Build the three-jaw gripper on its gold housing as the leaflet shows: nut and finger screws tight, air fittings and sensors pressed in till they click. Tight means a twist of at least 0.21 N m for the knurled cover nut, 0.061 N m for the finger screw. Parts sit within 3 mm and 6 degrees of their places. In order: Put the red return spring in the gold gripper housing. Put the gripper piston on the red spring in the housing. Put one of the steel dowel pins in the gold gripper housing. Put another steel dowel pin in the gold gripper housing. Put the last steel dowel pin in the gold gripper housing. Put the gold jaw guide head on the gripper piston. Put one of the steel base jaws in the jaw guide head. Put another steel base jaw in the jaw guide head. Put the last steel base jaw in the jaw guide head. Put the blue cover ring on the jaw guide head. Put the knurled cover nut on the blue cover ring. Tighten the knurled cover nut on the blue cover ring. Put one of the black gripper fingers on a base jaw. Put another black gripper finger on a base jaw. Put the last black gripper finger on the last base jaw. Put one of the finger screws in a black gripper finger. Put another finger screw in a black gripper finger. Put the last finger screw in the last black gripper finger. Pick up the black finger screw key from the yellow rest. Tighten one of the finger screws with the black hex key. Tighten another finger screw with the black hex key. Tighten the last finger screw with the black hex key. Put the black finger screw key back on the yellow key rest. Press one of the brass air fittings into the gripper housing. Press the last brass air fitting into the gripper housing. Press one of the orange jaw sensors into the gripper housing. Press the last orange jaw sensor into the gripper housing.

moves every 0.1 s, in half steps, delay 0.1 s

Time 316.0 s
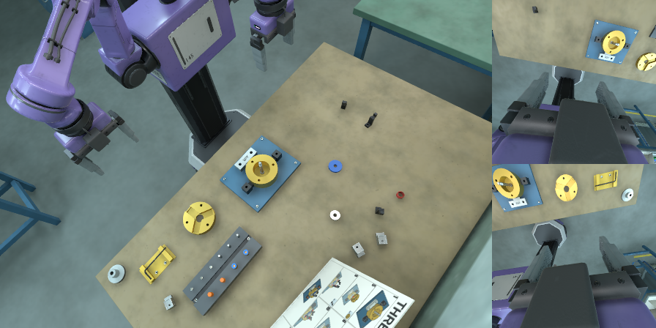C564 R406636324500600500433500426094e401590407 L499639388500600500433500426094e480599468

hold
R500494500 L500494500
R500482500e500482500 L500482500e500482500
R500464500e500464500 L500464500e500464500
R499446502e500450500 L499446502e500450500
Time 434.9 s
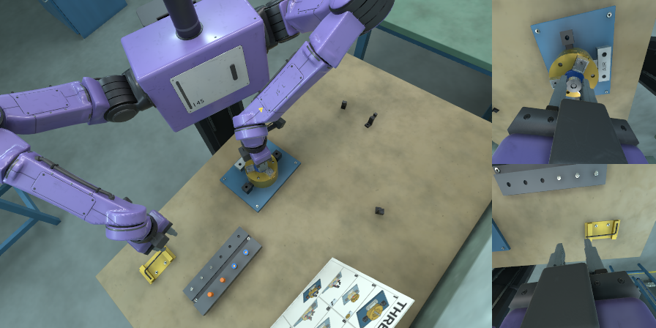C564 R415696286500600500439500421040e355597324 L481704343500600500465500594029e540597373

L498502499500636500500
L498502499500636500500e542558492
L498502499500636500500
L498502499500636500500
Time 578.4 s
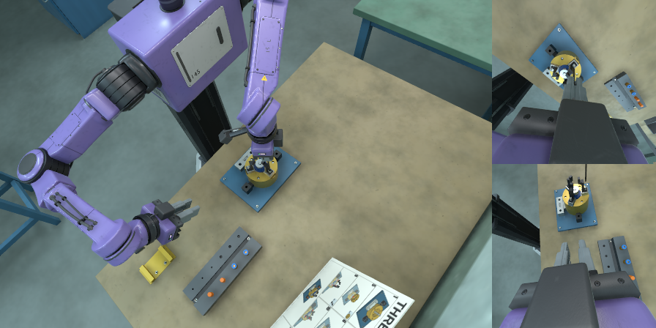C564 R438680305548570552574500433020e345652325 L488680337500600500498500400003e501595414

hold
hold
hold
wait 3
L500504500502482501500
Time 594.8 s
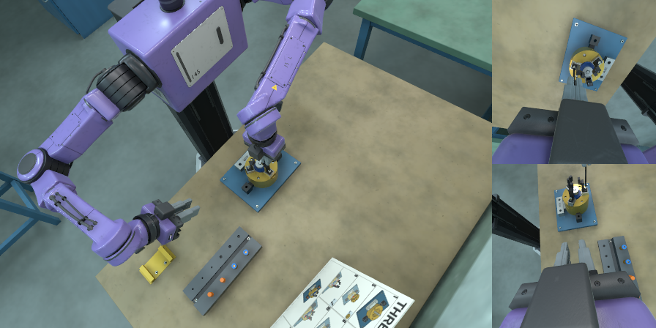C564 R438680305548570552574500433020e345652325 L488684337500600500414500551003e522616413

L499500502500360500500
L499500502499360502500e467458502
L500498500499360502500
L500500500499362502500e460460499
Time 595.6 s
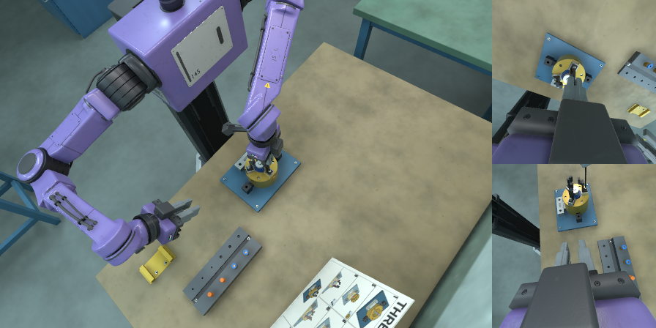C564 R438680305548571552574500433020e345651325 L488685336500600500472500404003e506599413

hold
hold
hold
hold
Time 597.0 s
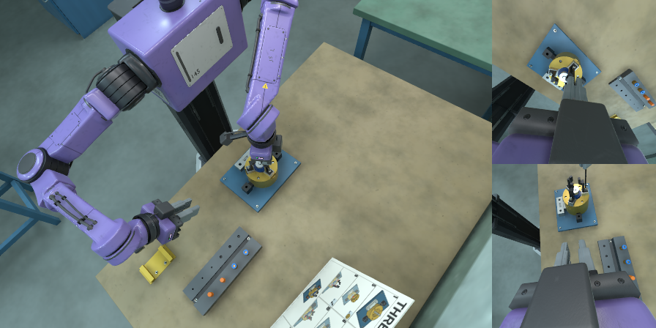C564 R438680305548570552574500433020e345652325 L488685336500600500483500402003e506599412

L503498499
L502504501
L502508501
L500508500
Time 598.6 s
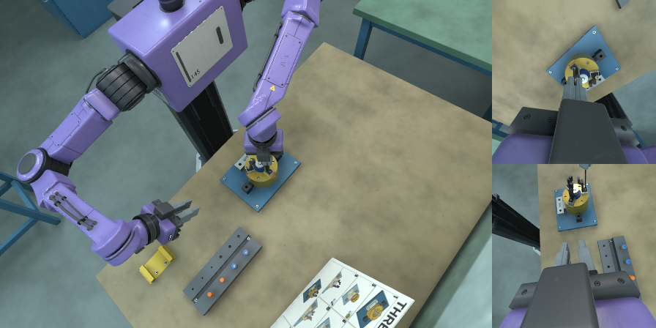C564 R438680305548570552574500433020e345651325 L488686337500600500404500529003e521615413

L504504501500644500500
L504504501501644498500e519556496
L506504499501644498500
L504504498501644498500e511554495
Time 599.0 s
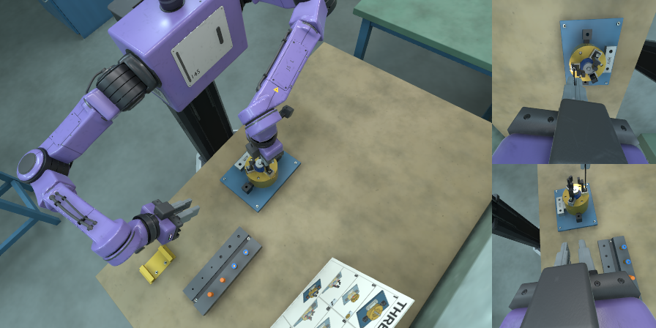C564 R438680305548570552574500433020e345652325 L488686337500600499453500588003e525622412

L504504498500644500500
L504504498500644500500e505554493
L502504497500646500500
L502504497498646499500e502558497
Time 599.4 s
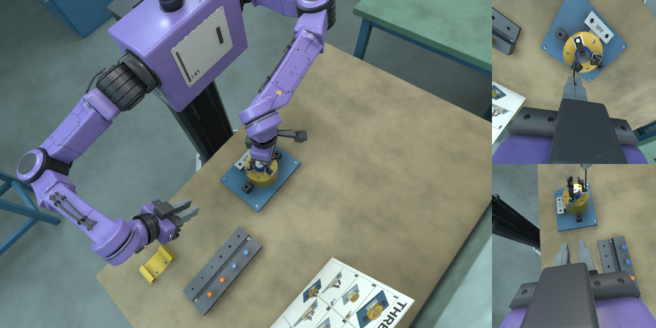C564 R438680305548571552574500433020e345652325 L488686337499600500548500587003e526633411

L499504497498644499500
L499504497497644501500e496558495
L499504497499644502500
L499504497499644502500e492554497
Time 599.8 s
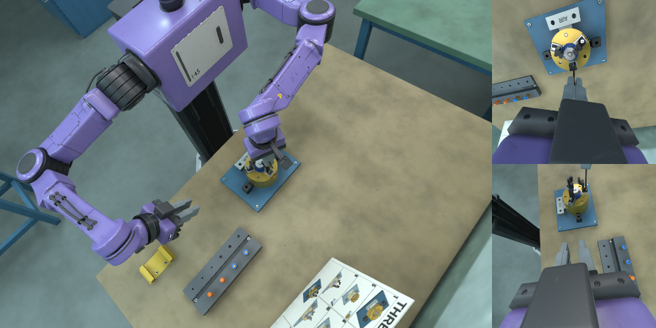C564 R438680305548571552574500433020e345651325 L488686336500600500599500517003e525642410

L498504499499644502500
L498504499497636501500e488552496
L498504499497596501500
hold
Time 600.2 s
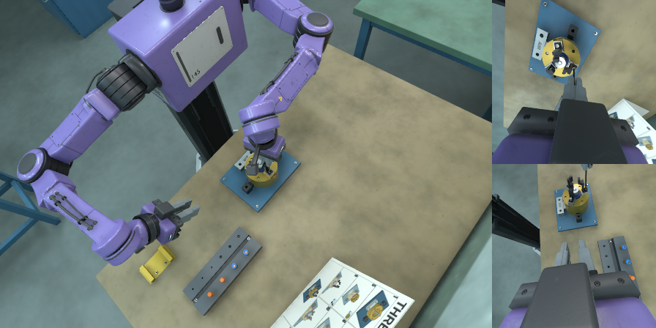C564 R438680305548571552574500433020e345651325 L488686336500600500578500437003e524650410

hold
hold
L498504499500502500500
hold
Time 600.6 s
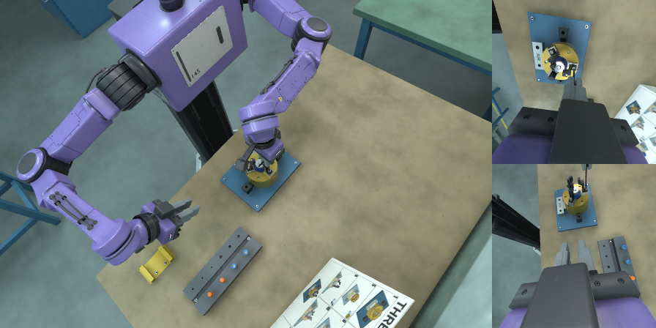C564 R438680305548571552574500433020e345651325 L488686336500600500570500428003e523650410

hold
L501498498499486502500
L501492498499466502500
L501488498499428502500e507472500
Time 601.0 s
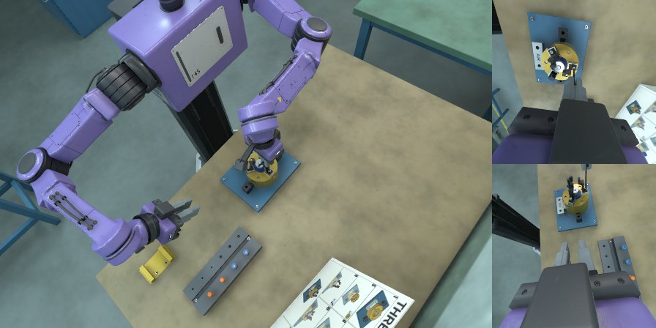C564 R438680305548571552574500433020e345651325 L488686336500600500572500431003e524649410

L501488498500394500500e509462504
L503492499500370500500e511452505
L503496502500362500500e511450505
L503498502500360500500
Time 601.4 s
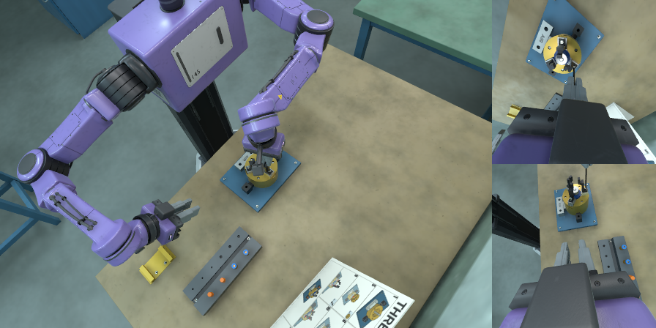C564 R438680305548570552574500433020e345652325 L488684336500600500599500489003e525641410

L503500502500360500500e505452506
L503500502500360500500
L501500503500360500500e501456506
L501498503500362500500
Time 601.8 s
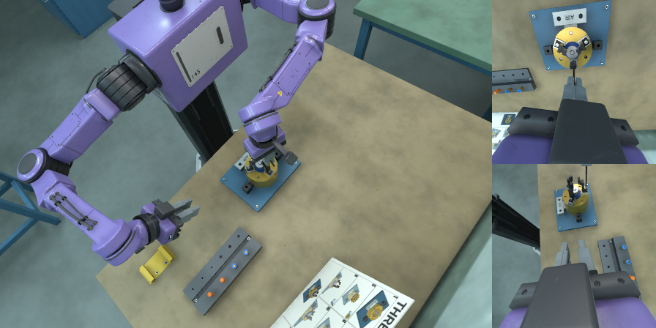C564 R438680305548570552574500433020e345652325 L489685336500600500580500561003e526635411

L501500503500362500500e495456504
L501500503500360500500
L501500503500360500500e491454506
L498498503500360500500
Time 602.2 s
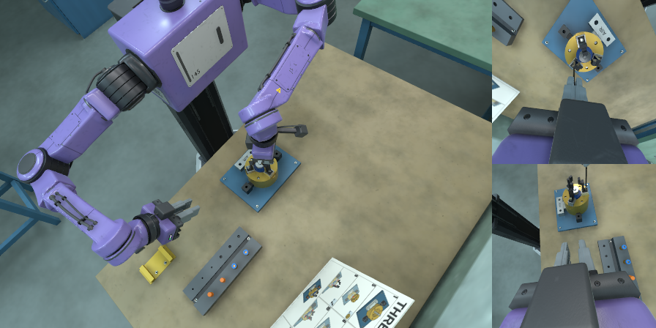C564 R438680305548570552574500433020e345652325 L489685337500600500494500600003e525624412

L498500503500360500500e483454503
L499500502500360500500
L499500502500360500500e477454501
L497498501500362500500
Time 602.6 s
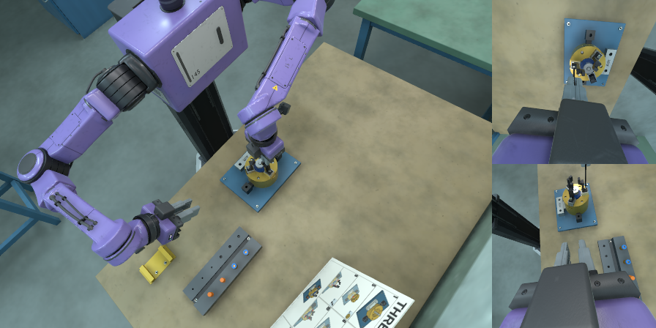C564 R438680305548570552574500433020e345652325 L488685337500600500420500560003e521615413

L497498501500362500500e470454501
L498500499500360500500
L498500499499360502500e463458501
L499500497499360502500
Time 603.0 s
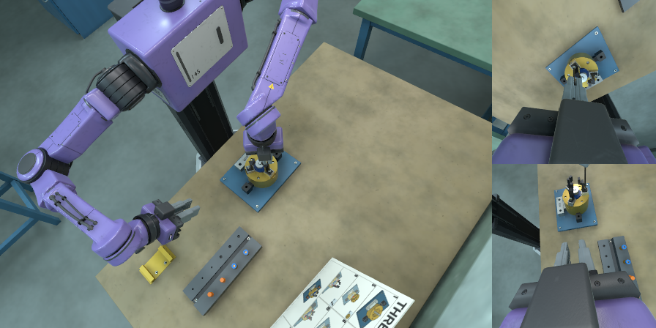C564 R438680305548571552574500433020e345651325 L488685337500600500403500478003e515606413

L498498499500360500500e458462500
L499498497500360500500
L501500498500368500500
L501500498500410500500
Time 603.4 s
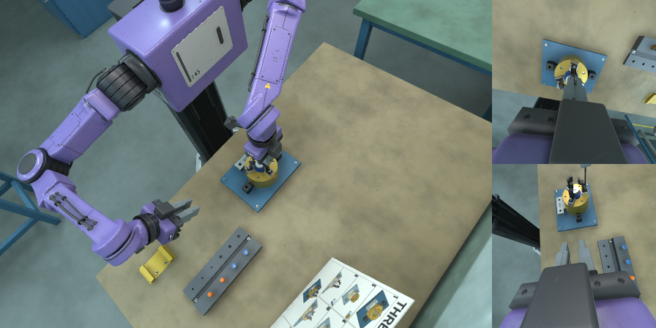C564 R438680305548571552574500433020e345651325 L488685337500600500445500416003e509601413

L500500500500456500500
hold
hold
hold
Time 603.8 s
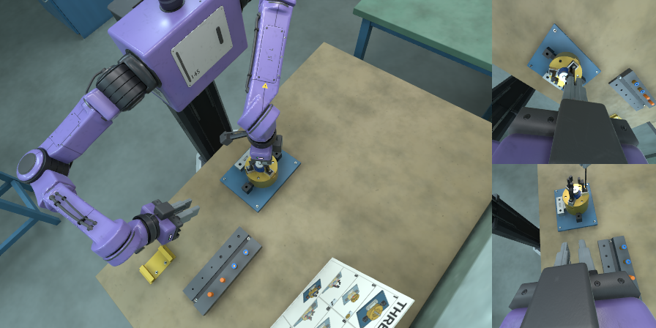C564 R438680305548570552574500433020e345651325 L488685336500600500482500402003e504598412

L499502502
L497504501
L497508501
L499510502
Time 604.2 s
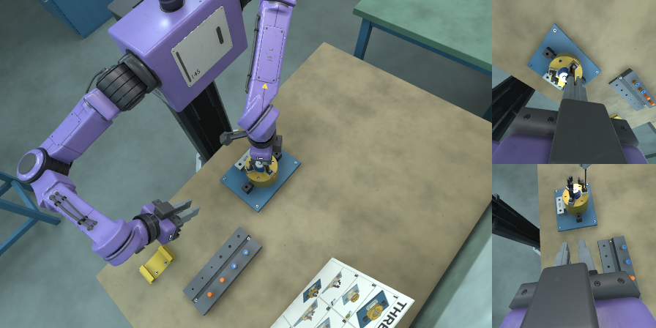C564 R438680305548570552574500433020e345651325 L487685336500600500482500402003e504598412

hold
hold
hold
L500502500e506506499
L500496500
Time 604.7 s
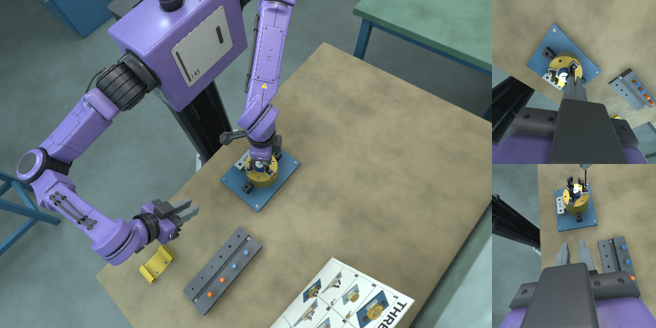C564 R438680305548571552574500433020e345651325 L487685336500600500482500402003e504598412

L500492500
L500486500
hold
hold
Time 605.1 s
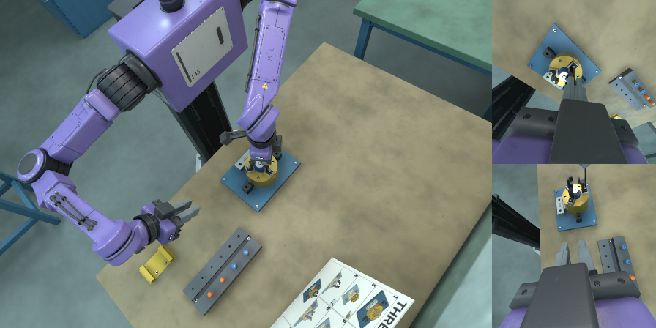C564 R438680304548570552574500433020e345652325 L487684336500600500482500402003e504598413

hold
hold
hold
L502506501
L499512502
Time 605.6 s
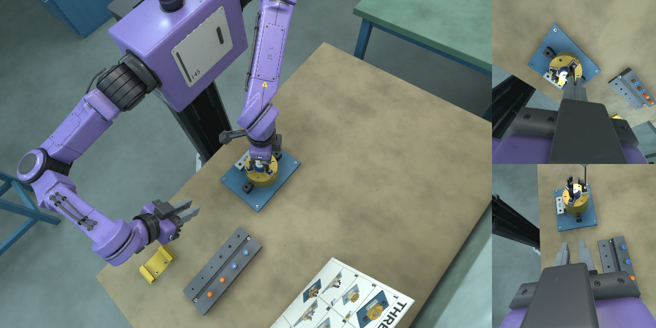C564 R438680304548570552574500433020e345652325 L487684336500600500482500402003e504598413

L499514502
L500512500
L502508501
hold
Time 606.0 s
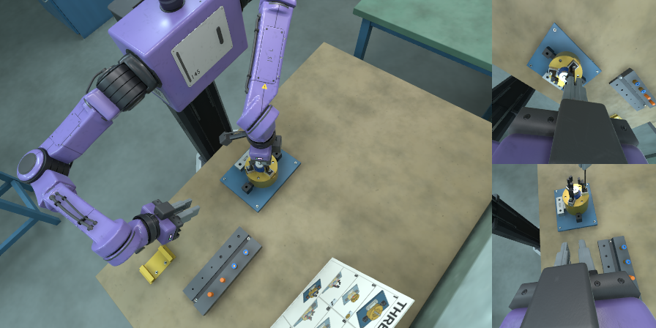C564 R438680305548571552574500433020e345652325 L487685336500600500482500402003e504599412

hold
hold
L503502499
L502498501
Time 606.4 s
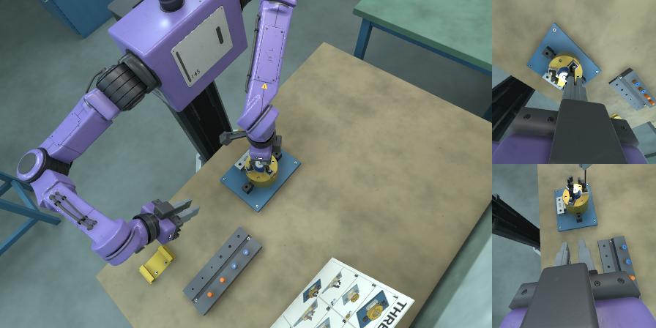C564 R438680305548570552574500433020e345652325 L487685336500600500482500402003e504599412

L503496499
L503498499
L502502501
L500508500
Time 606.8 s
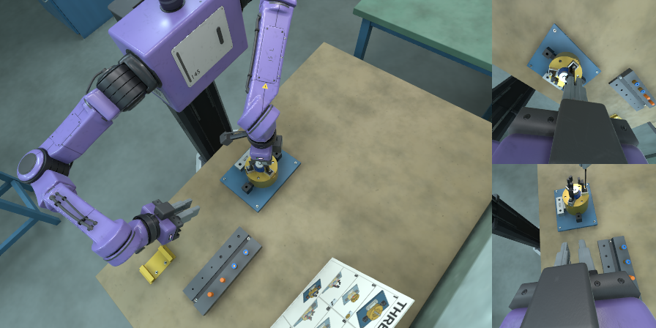C564 R438680305548570552574500433020e345652325 L488685336500600500482500402003e504599412

L500508500
hold
hold
L500502500
L500498500
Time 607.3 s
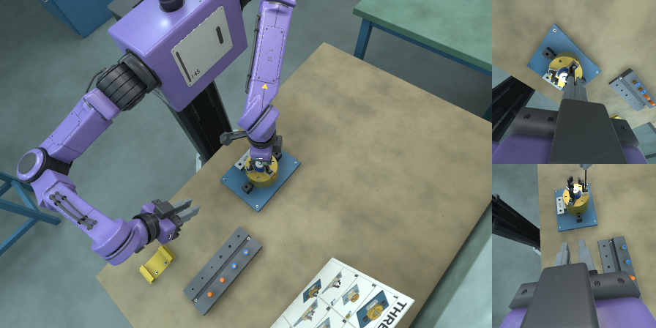C564 R438680305548571552574500433020e345652325 L487685336500600500482500402003e504599412

L500496500
L498498499
L497502501
L497508501
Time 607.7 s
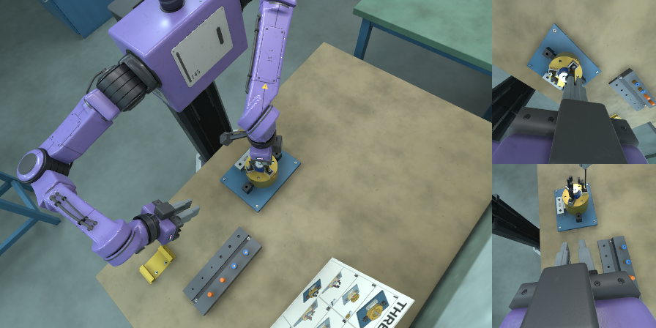C564 R438680304548570552574500433020e345652325 L487685336500600500482500402003e504599412

hold
hold
hold
L500502500
L500498500
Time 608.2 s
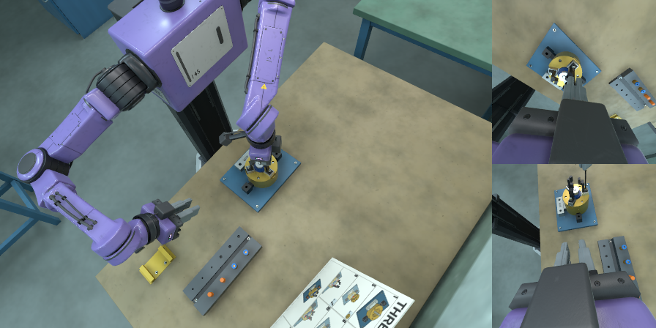C564 R438680305548571552574500433020e345652325 L487685336500600500482500402003e504599412

L501496503
hold
L502502504
L501508503
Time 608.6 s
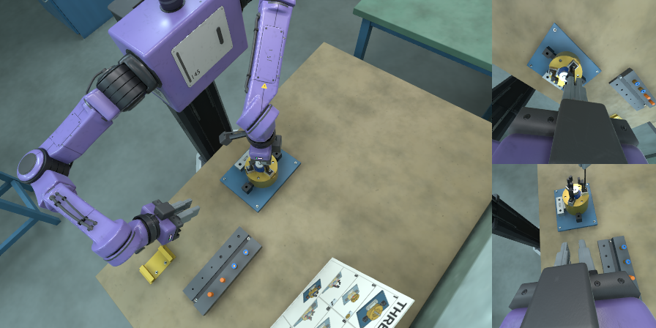C564 R438680305548570552574500433020e345652325 L487685337500600500482500402003e504598412

hold
L500506500
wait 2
L500502500
L500498500
L502496501
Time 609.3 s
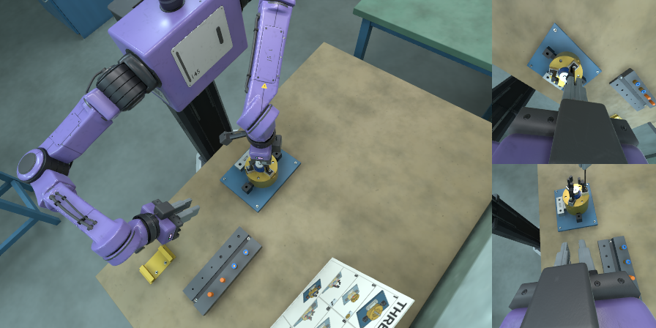C564 R438680305548571552574500433020e345652325 L487685337500600500482500402003e504598412

L502498501
L502502501
L500508500e507506497
L500508500
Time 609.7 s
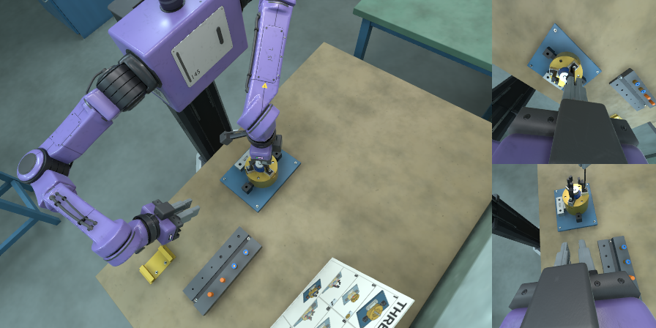C564 R438680305548570552574500433020e345651325 L487685337500600500482500402003e504598412

hold
hold
L500502500
L500498500
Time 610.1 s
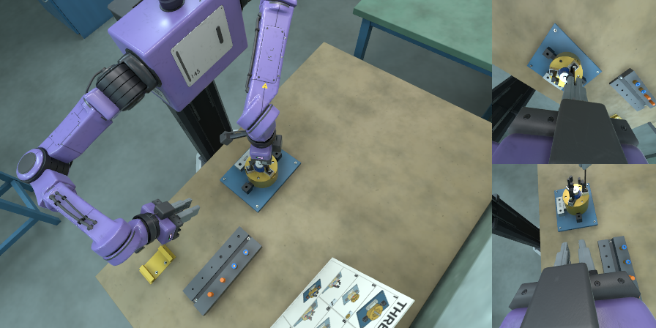C564 R438680305548571552574500433020e345651325 L487685337500600500482500402003e505599412

L499496497
L499498497
L499502497
L500508500
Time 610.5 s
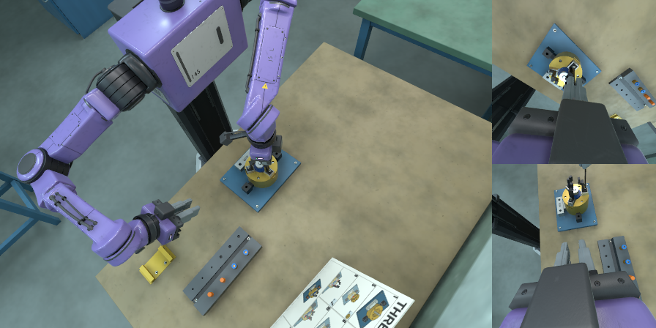C564 R438680305548570552574500433020e345651325 L487685336500600500482500402003e505599412

L500508500
hold
hold
L501506503500548500500
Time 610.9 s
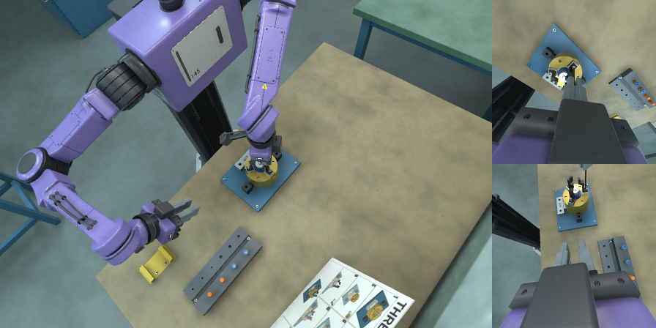C564 R438680305548571552574500433020e345651325 L487685336500600500482500402003e504599412

L501508506500598500500e539524503
L503508507500634500500e554536503
L504508505502642501500e555544501
L505508503502644501500e552548499
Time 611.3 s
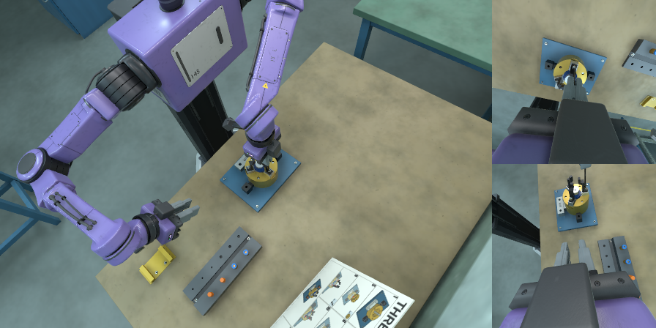C564 R438680305548570552574500433020e345651325 L487685337501600499424500435003e512603413

L505508503503644499500e547552499
L505508503503644499500e543552501
L506508502502644501500e539554500
L506508502502646501500e534554499
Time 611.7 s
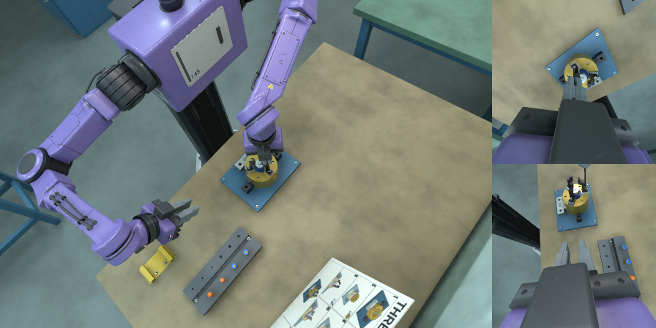C564 R438680305548570552574500433020e345651325 L488685337500600499402500518003e520612413

L507508500502646501500e532556500
L506508499500644500500e527556497
L504508498501644498500e521558495
L504508498500644500500e518558495
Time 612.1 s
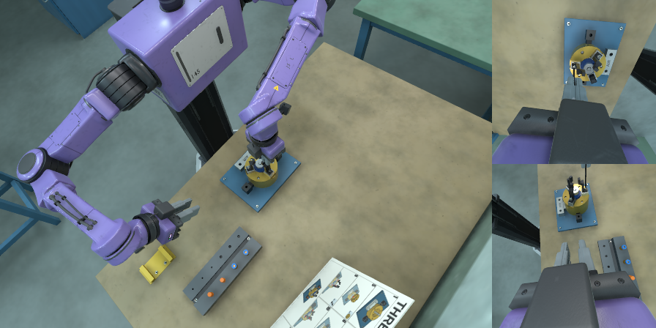C564 R438680305548571552574500433020e345651325 L489685337500600500453501588003e524621413

L502508497502644501500e512558494
L502508497502644501500e509556494
L501508496500644500500e506554495
L499508497500646500500e505556496
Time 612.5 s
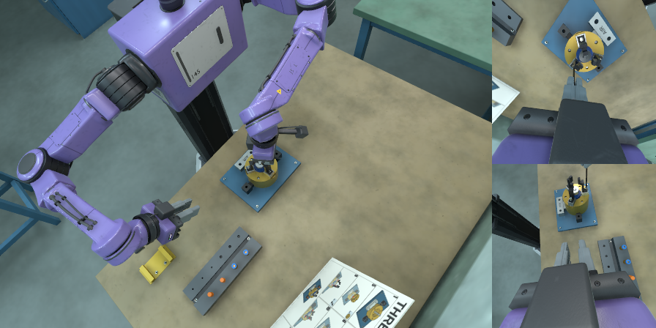C564 R438680305548571552574500433020e345652325 L489685336500600500538500592003e526630412

L498508496500646500500e500556493
L498508496502644501500e497556493
L497508498502644501500e495554494
L496508499502644501500e495550497
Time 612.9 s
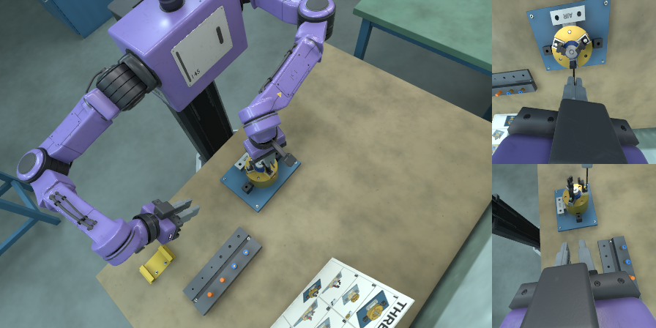C564 R438680305548571552574500433020e345651325 L489685336501600500596499528003e526639411

L496508499502644501500e492552497
L496508502502644501500e489554495
L496508502502636501500e489550498
L498508503502596501500e493536500
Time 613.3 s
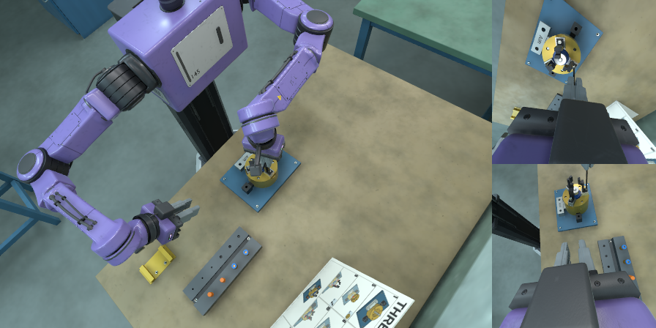C564 R438680305548570552574500433020e345651325 L488685335501600499588499453003e525645410

L499508502502550501500
hold
hold
hold
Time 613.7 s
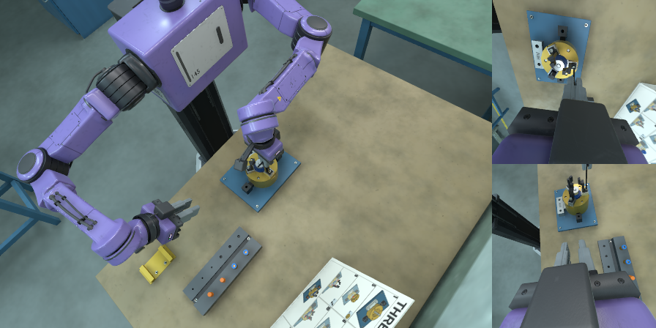C564 R438680305548571552574500433020e345651325 L488685336500600499569499428003e523649410

L502502501502486501500
L502496501502466501500
L503492499502428501500e506472502
L506488499500392500500e509458504
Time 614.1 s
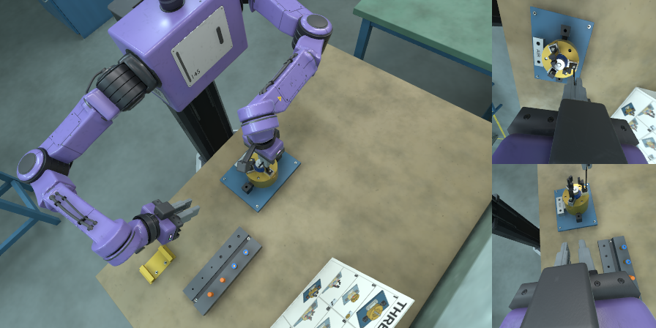C564 R438680305548570552574500433020e345651325 L488685336500600500578500437003e524648410

L504490501500370500500e511450505
L504492501500362500500e508450506
L503496502500362500500e507450507
L506496502500360500500
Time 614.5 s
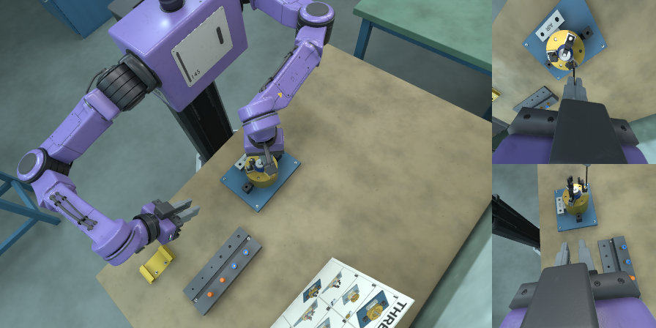C564 R438680305548570552574500433020e345652325 L488684336500600500599500511003e525640410

L505498503500360500500e504452508
L504496505500360500500
L501496506500360500500e498456506
L501496506500360500500
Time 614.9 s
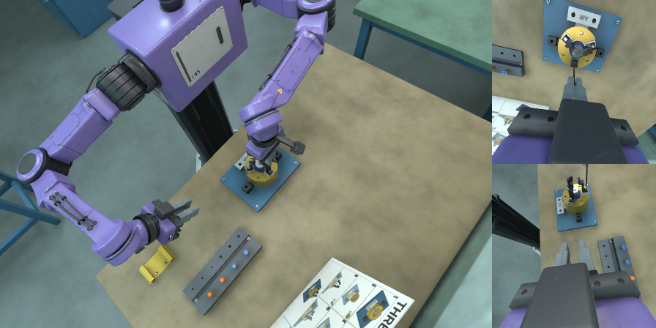C564 R438680305548571552574500433020e345651325 L489683336500600500547500588003e526629412

L499498504500360500500
L499498504500360500500e488448506
L498496503500362500500
L498496503500362500500e482452505
